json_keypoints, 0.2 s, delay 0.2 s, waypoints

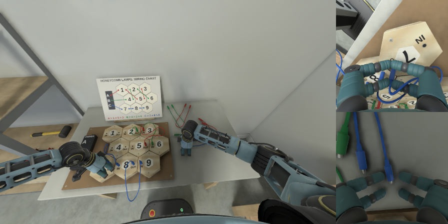R 422 -137 -7, 1 2 -100, -99 12 -1, 24, tips 19 -21 109, 19 19 109, -19 20 109, -19 -20 109. L 329 283 57, 6 -18 -98, 70 71 -9, 0, tips 19 4 110, 19 -7 110, -19 -11 105, -19 6 101. Base. Head -5 48. Camera 126 -8 674, 67 -6 -74, -9 -100 0
{"right": {"points": [421.3, -139.3, 113.4, 444.0, -139.6, -6.5, 400.5, -134.6, -6.7], "thumb": [18.5, -20.5, 109.5], "index": [18.6, 19.5, 109.3], "middle": [-18.6, 19.9, 108.6], "ring": [-18.6, -19.9, 109.1]}, "left": {"points": [321.3, 304.6, 175.2, 335.8, 289.7, 56.6, 321.8, 275.5, 58.3], "thumb": [18.6, 4.0, 109.9], "index": [18.6, -6.8, 110.3], "middle": [-18.6, -10.8, 105.1], "ring": [-18.6, 6.4, 100.7]}, "base": [0.0, 0.0, 0.000], "head": [-0.087, 0.837]}

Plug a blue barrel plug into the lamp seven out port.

{"right": {"points": [422.6, -140.2, 110.7, 445.7, -140.4, -9.3, 400.2, -135.1, -9.3], "thumb": [18.5, -21.2, 110.2], "index": [18.6, 20.6, 110.3], "middle": [-18.6, 19.9, 108.5], "ring": [-18.6, -19.9, 108.5]}, "left": {"points": [323.2, 305.6, 169.3, 335.1, 292.0, 50.3, 321.2, 277.8, 52.2], "thumb": [18.6, -2.0, 105.9], "index": [18.6, 2.1, 104.4], "middle": [-18.6, -2.6, 104.6], "ring": [-18.6, 3.5, 106.0]}, "base": [0.6, -0.1, 0.000]}
